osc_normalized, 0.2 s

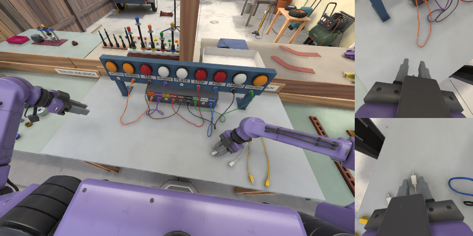R 341 -169 30, -24 43 -87, 88 48 0, 29. L 410 489 183, 35 -35 -87, -71 -71 0, 29. Base. Head 7 56. Camera 121 9 625, 55 7 -83, 12 -99 0

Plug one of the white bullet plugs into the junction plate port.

[0.005, 0.001, -0.021, 0.000, 0.000, 0.000, 0.38, 0.000, 0.000, 0.000, 0.000, 0.000, 0.000, 0.38, 0.000, 0.000, 0.000, 0.000, 0.000]
